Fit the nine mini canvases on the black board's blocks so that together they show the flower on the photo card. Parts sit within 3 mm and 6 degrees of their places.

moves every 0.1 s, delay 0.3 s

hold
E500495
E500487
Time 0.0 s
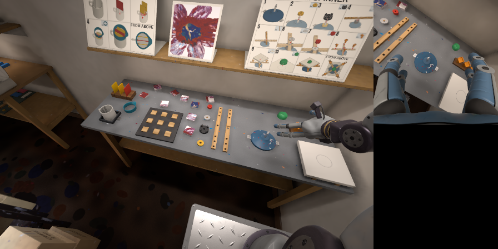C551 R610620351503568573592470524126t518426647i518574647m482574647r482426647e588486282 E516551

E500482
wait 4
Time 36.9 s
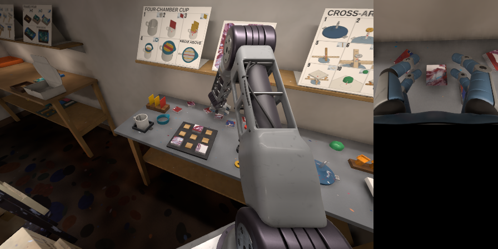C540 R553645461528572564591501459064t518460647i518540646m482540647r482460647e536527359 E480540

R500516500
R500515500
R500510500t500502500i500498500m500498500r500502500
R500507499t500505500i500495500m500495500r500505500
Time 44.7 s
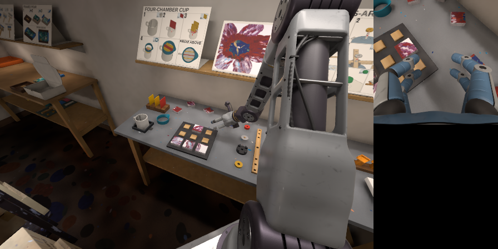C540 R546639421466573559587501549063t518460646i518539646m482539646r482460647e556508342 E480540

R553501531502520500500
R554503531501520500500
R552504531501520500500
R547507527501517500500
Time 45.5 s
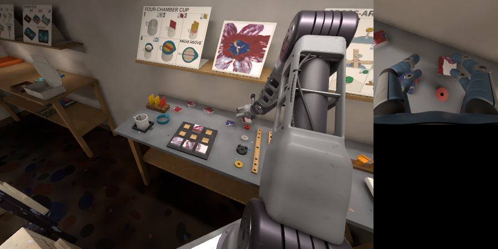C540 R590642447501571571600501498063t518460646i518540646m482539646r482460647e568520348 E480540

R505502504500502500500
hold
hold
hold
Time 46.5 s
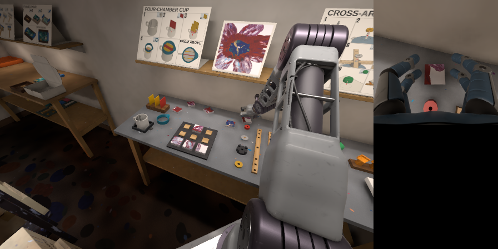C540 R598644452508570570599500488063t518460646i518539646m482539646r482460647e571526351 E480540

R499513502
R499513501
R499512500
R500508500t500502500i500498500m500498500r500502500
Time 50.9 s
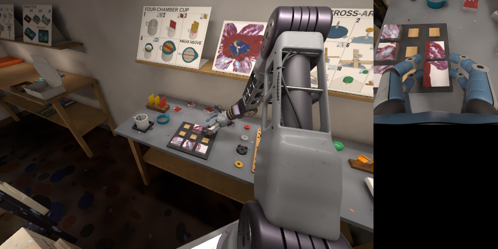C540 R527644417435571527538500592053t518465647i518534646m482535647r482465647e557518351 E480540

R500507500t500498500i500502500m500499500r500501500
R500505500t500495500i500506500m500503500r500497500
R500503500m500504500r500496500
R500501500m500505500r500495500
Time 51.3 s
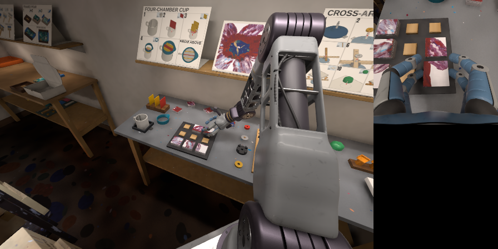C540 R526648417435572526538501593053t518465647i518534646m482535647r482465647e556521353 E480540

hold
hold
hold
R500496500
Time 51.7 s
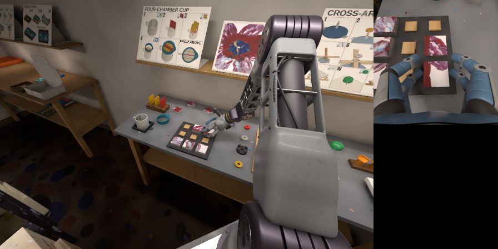C540 R526650417436572526538500592063t518461647i518539646m482538647r482462647e556522353 E480540

R500490501
R499484506500503501500
R496482513501506502500
R493483524502510503500
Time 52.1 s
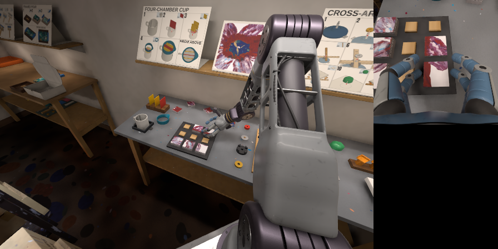C540 R526649417436572526538500593064t518460647i518540646m482540647r482460647e556522353 E480540

R490485534504514503500
R487489545505518504500
R485493553506521505500
R484497557506523505500
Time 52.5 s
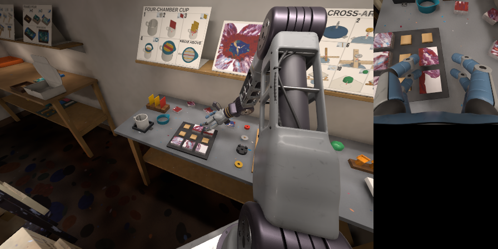C540 R524642424437570534548500588064t518460647i518540646m482540647r482460647e555518351 E480540

R484499557507523505500
R484500557507522504500
R484501557507522504500
R483501557507521503500
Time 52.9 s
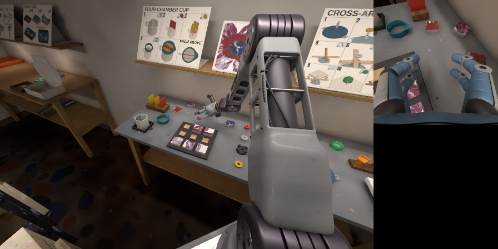C540 R518639447446562557571498570064t518460647i518540646m482540647r482460647e548521355 E480540

R482502557506520503500
R482504558506519503500
R483506557506518503500
R485509551505515503500
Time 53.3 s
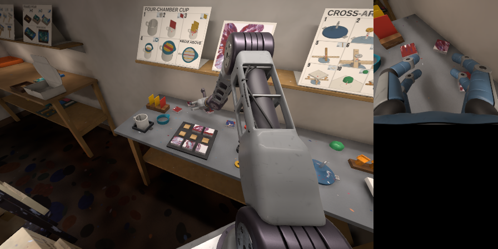C540 R511639471462554575589498546064t518460647i518540646m482540647r482460647e537531361 E480540

R487510543505512503500
R491510532504509502500
R493509522502506501500
R496505512502503500500
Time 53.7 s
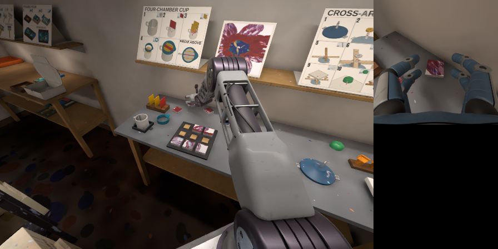C540 R505641493478547586597500524064t518460647i518540646m482540647r482460647e527547367 E480540

R499504506
R501501502501501500500
hold
hold
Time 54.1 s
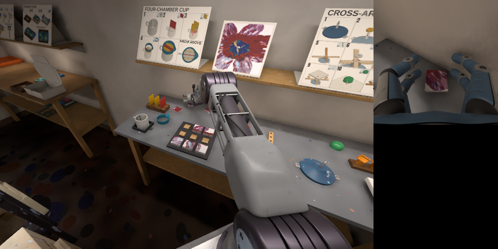C540 R503644501484544588598501517064t518460647i518540646m482540647r482460647e523560369 E480540

hold
hold
R500502498
R499504497
R499507497
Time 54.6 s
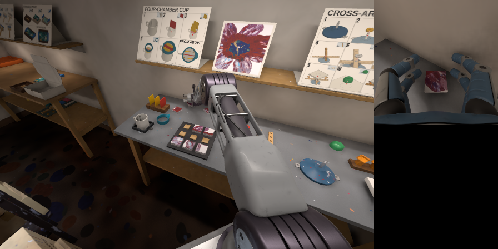C540 R503644501485544589599501517064t518460647i518540646m482540647r482460647e523561369 E480540

R499510497500501500500
R500512498
R500513499
R500511500
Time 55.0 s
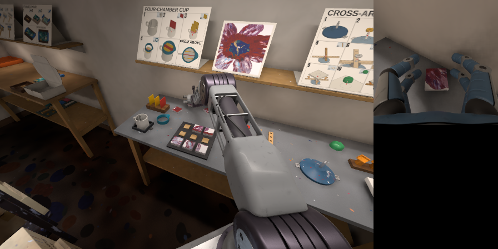C540 R503647500485544589599500516064t518460647i518540646m482540647r482460647e523561369 E480540

R500509499t500502500i500498500m500498500r500502500
R500504500t500505500i500495500m500495500r500505500
R500502500
Rt500505500i500495500m500495500r500505500
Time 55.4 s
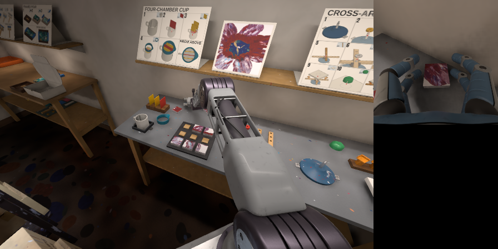C540 R503651500486544589599500516064t518460647i518540646m482540647r482460647e522565370 E480540

Rt500504499i500494499m500494499r500506499
Rt500514497i500480496m500479495r500520495
Rt500522493i500468490m500467489r500533489
Rt500497501i500503501m500499500r500501500
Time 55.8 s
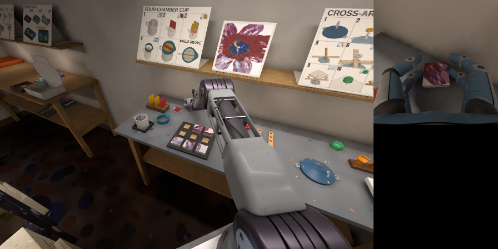C540 R503652500486544589599500516053t518466647i518535646m482535647r482465647e522566370 E480540

R500499500
R500493500m500500501r500501501
R500486499500499500500t500495501
R500478496500497499500m500498500
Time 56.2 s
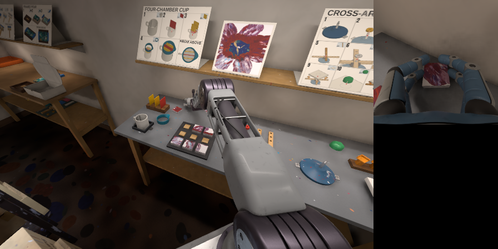C540 R503652500486544589599501516025t518477644i518518643m482534646r482466646e522566370 E480540

R501476492501495499500t500498500i500503500m500498500r500501500
R502476486502491499500
R503482480502485499500
R503487475502479499500
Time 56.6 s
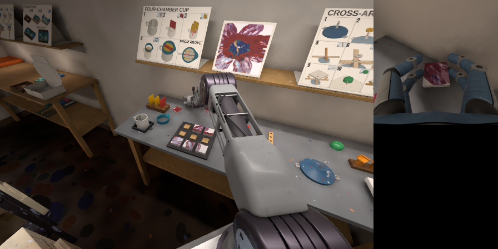C540 R503646499484543589598500518049t518467647i518532646m482535647r482465647e523561369 E480540

R502493472502475499500
R502497471501472500500m500498499
R503500472500470500500
R503503473499468500500r500502499
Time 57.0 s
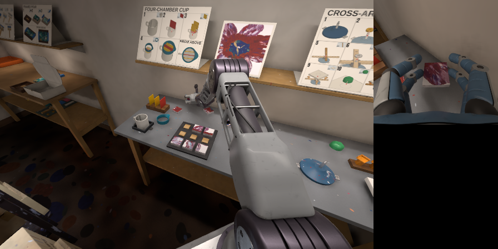C540 R503638490464541584591497540053t518465646i518534646m482535647r482465647e529549367 E480540

R503505474499466500500
R503509475498465500500
R503513476497466499500
R502518479497469499500
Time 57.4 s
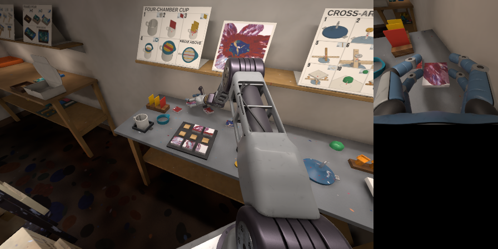C540 R503638478433541562567497575053t518465647i518534646m482535646r482465647e540548367 E480540

R502520483497474499500r500503500
R501520488498481499500m500498500
R501515492500488500500
R501512495500493500500
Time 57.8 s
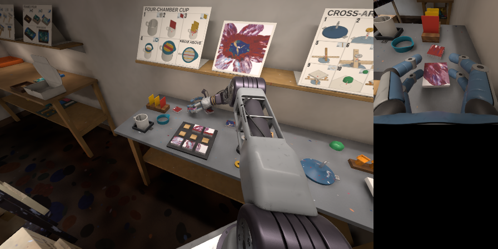C540 R503642468414543529532499595053t518465647i518534646m482535646r482465646e548564370 E480540

R500509498
R499507500
R500506500t500497500i500503500m500501500r500499500
R500505500t500495500i500506500m500504500r500496500
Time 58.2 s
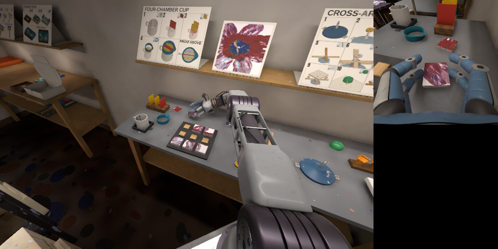C540 R504650463411544510511500599053t518465647i518534646m482535647r482465646e550583371 E480540

R500503500m500504500r500495500
R500502500m500504500r500495500
Rr500497500
hold
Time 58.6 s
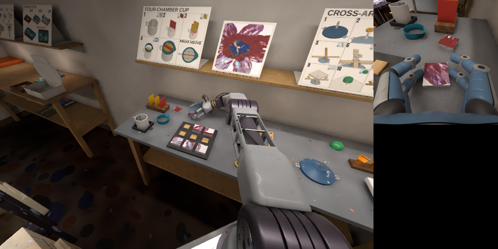C540 R504652463411544510511500599058t518463647i518536646m482536647r482464647e549586371 E480540

hold
R500494500
R500487500
R500479500500503500500
R499476499500507500500
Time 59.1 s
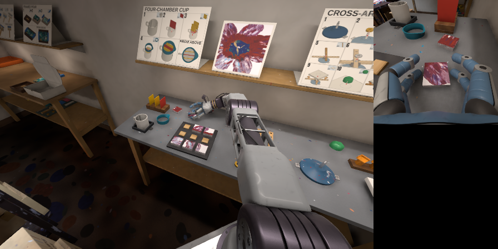C540 R504652463411544510511500599064t518460646i518540646m482540647r482460646e550587371 E480540

R499476498501513500500
R499482497501518500500
R499487496501524499500
R498491495500529498500
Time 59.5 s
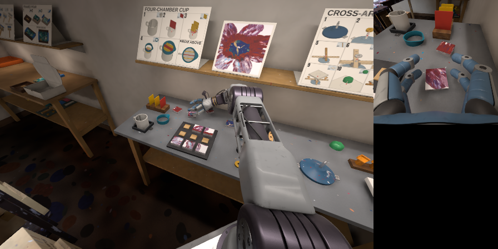C540 R503644463412544516518500598064t518460646i518540646m482540647r482460646e549573371 E480540

R497495495499532497500
R498499496498532496500
R498500497497531495500
R498500498496530495500
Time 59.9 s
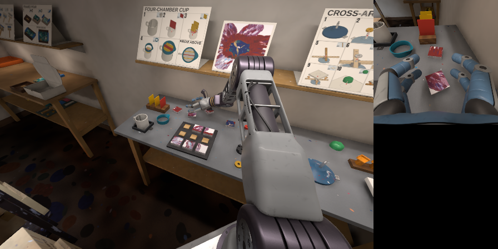C540 R503638463424544548552499585064t518460646i518540646m482540647r482460646e546547366 E480540

R497500499496528496500
R497500500495526497500
R497499501495525498500
R498500502495523498500
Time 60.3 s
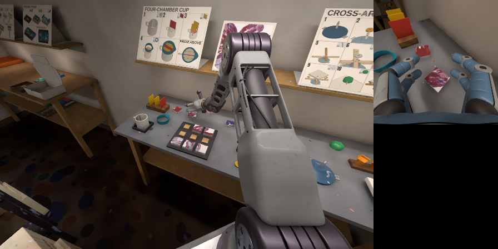C540 R504638464454551573584497555064t518460646i518540646m482540647r482460646e536531361 E480540

R498502503495521499500
R499503504495520501500
R498505504495519502500
R499507504495517502500
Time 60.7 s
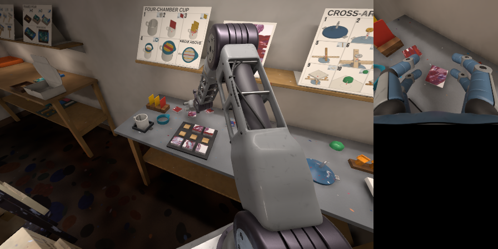C540 R504639464482558580597497524064t518460646i518540646m482540647r482460646e525526357 E480540

R499509502496514502500
R500508502497511501500
R500507501498508500500
hold
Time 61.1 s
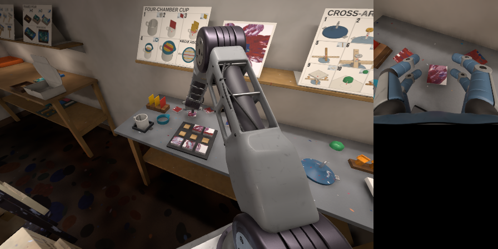C540 R504641465501563577600500499064t518460646i518540646m482540647r482460646e518527357 E480540

R500502500500502500500
hold
hold
hold
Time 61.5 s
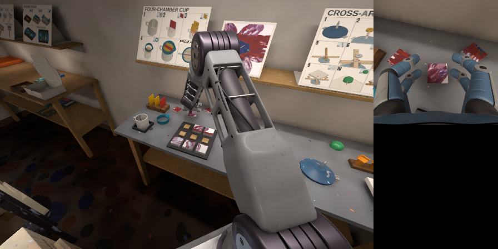C540 R505644465508565575599500490064t518460646i518540646m482540647r482460646e515530357 E480540

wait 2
R501502502
R502504503500501500500
R503508504
R503511504
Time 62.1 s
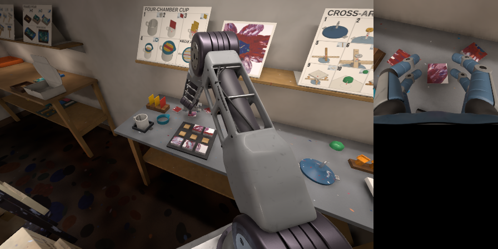C540 R505644465508565575599500489064t518460646i518540646m482540647r482460646e514530358 E480540

R502515503
R501514502
R500512500
R500509500t500502500i500498500m500498500r500502500
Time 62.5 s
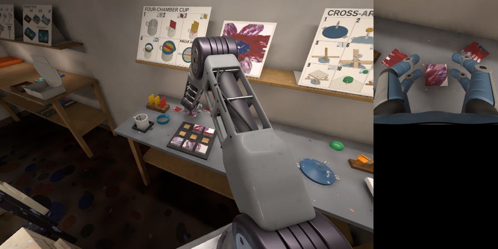C540 R506648467509565575599500488064t518460646i518540646m482540647r482460646e515533359 E480540

R500505500t500505500i500495500m500495500r500505500
R500503500
Rt500505500i500495500m500495500r500505500
Rt500504499i500494499m500494499r500506499
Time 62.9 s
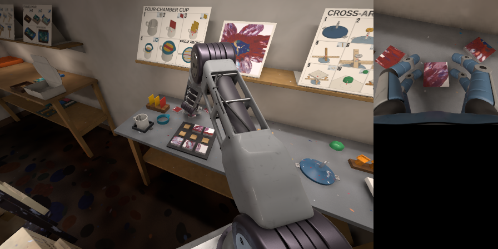C540 R506652467509565575599500488063t518461647i518540646m482539647r482461647e514537361 E480540

Rt500514497i500480496m500479496r500521496
Rt500523493i500468490m500466489r500534489
R500499500t500497501i500503501m500499500r500501500
R500494500t500489503
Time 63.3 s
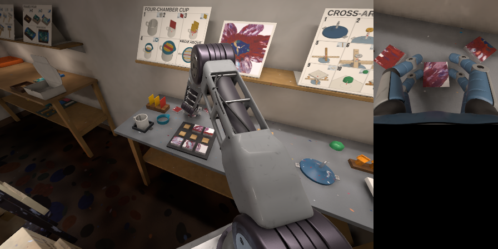C540 R506653467509565575599500488050t518467646i518533646m482535646r482465646e514537361 E480540

R500487499
R500480497500498500500m500498500r500502500
R499475495500496500500t500498500i500504500m500499500r500501500
R498476491500492499500t500498500i500503500
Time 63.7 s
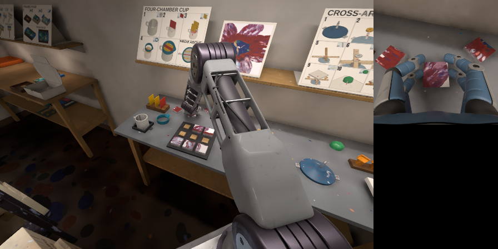C540 R506651467509565575599501488042t518470646i518528646m482535646r482465646e514537361 E480540

R496480486501489498500
R496486482501486498500
R494491479501484498500
R494496478500482498500
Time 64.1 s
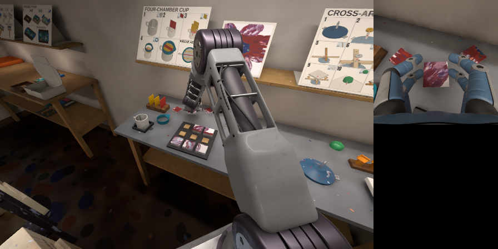C540 R505643465504565576600500494051t518466647i518533646m482535647r482465647e516529357 E480540

R493499478500480498500
R495500479501479499500m500498500
R494501479500479499500r500502500
R494501479500478500500
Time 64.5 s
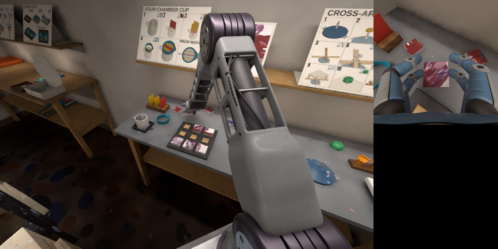C540 R502638456487564576598497520053t518466647i518534646m482535647r482465647e520521353 E480540

R494500480500476501500
R495501480499475501500
R495501480499474501500
R495503481498474501500
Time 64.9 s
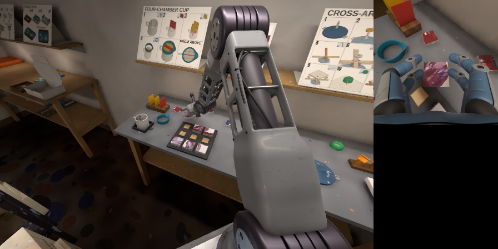C540 R498638446465564569587496549053t518465647i518534646m482535647r482465647e526518352 E480540

R495505482498474500500
R495507483498475500500
R496508486498479500500
R497508490498484500500m500497500
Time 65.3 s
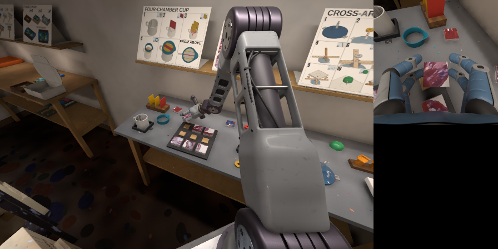C540 R495639437442565550564498577053t518465647i518535646m482535647r482465647e533518353 E480540

R498506494499489500500r500503500
R500504497500494500500
R499503498
R500500500500499500500
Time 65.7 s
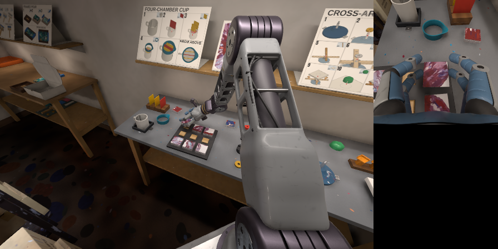C540 R494642431432566533543500590053t518465647i518535646m482535647r482465647e537522356 E480540

hold
R500500501
hold
Rm500497499
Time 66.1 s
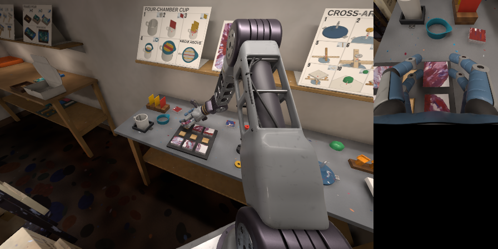C540 R494643430430566528538500593053t518465647i518535646m482535647r482465647e537524357 E480540

hold
hold
R499504499499500499500
R499509499499500497500r500503499
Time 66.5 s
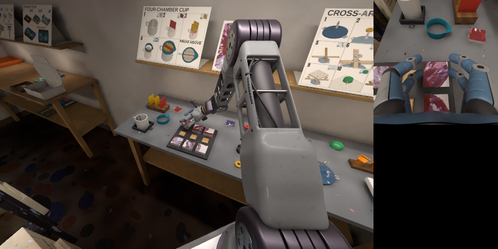C540 R493643430430566528538500593053t518465647i518535646m482535647r482465647e537524357 E480540

R499511500499500497500
R499510500500499498500
R500509500
R500508500t500498500i500502501m500499500r500501500
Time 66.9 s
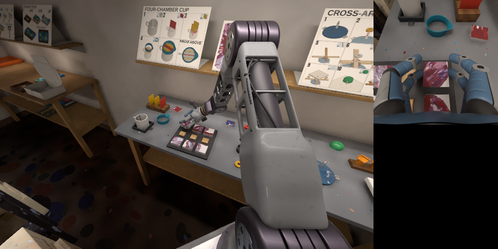C540 R493646430432568528538500593053t518465647i518535646m482535646r482465647e537525357 E480540

R500505500t500495500i500505500m500504500r500497500
R500503500t500495500i500505500m500505500r500496500
Rm500505500r500495500
hold
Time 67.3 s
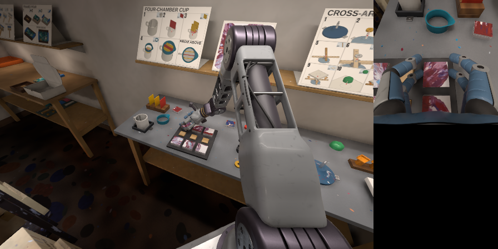C540 R493649430432568527537499593055t518465647i518536647m482535646r482465646e536527359 E480540

Rr500498500
hold
R500499500
R500495500
R500490500500501500500
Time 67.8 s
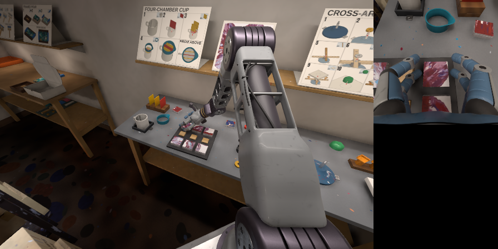C540 R493650430432568527537499593063t518460647i518540646m482540646r482460646e536528359 E480540

R504484504500503500500
R509481509500505501500
R517482518501509501500
R524485527502513502500
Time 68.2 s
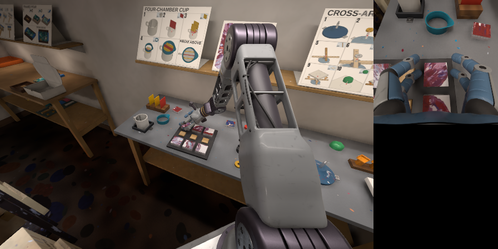C540 R493647430433568528538499593063t518460647i518540646m482540646r482460646e536526358 E480540

R532489536502516502500
R537494541502519503500
R540498543502520503500
R539501544502520503500
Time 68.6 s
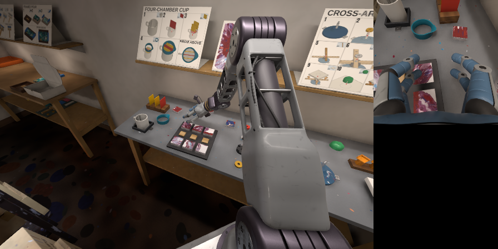C540 R501640440436567539551499586063t518460647i518540646m482540646r482460646e539523356 E480540

R540503544502520502500
R539505543502520502500
R535507539503517502500
R529509534502514501500
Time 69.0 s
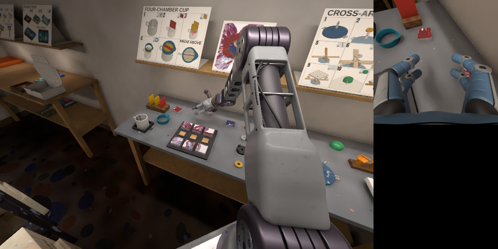C540 R517639458447563556572500569063t518460647i518540646m482540646r482460646e545528358 E480540

R522509525502511500500
R515507517501508500500
R508505509
R503502505
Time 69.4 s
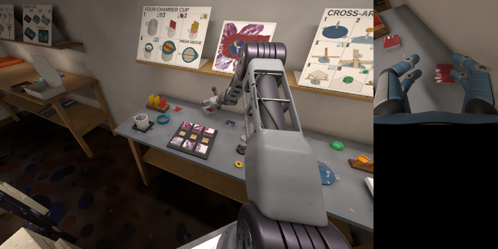C540 R531642474459561568586501551063t518460647i518540646m482540646r482460646e549537362 E480540

R501501502
hold
hold
hold
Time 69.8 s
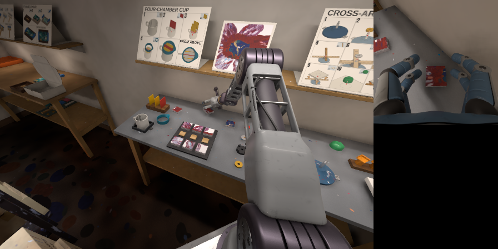C540 R534644478462560570588500547063t518460647i518540646m482540646r482460646e549541364 E480540

hold
R499505500500501500500
R499510501
R498516501
R499517501
R499516500
